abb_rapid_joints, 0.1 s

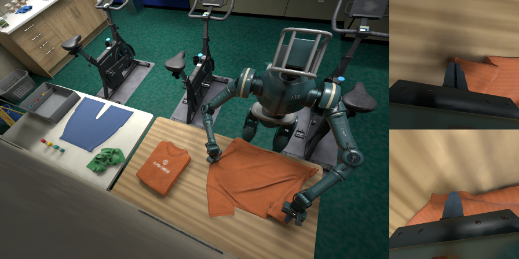R joints 29 43 -44 92 50 -88 -38, 437 -285 814, 0 -1 -100, -94 34 0, 0. L joints 75 32 -103 63 -107 46 -147, 633 235 854, 39 -5 -92, -14 -99 -1, 2. Torso joints 470. Base. Camera 881 -66 2079, -43 -31 -85, -41 90 -13
T_ROB_R: MoveAbsJ [29.2,43.2,-44.3,92.5,49.9,-88.2,-37.5], vmax, fine, tool0;
T_ROB_R: g_MoveTo 0.0;
T_ROB_L: MoveAbsJ [74.8,32.1,-102.6,63.3,-106.8,45.8,-147.0], vmax, fine, tool0;
T_ROB_L: g_MoveTo 2.4;
Set_torso [470.3];
Set_base [0.0,0.0,0.0];

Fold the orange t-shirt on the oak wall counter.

T_ROB_R: MoveAbsJ [29.1,43.1,-44.4,92.1,49.8,-87.9,-37.6], vmax, fine, tool0;
T_ROB_R: g_MoveTo 1.2;
T_ROB_L: MoveAbsJ [74.2,32.7,-101.9,60.4,-106.1,44.0,-148.4], vmax, fine, tool0;
T_ROB_L: g_MoveTo 4.4;
Set_base [0.0,0.1,0.0];
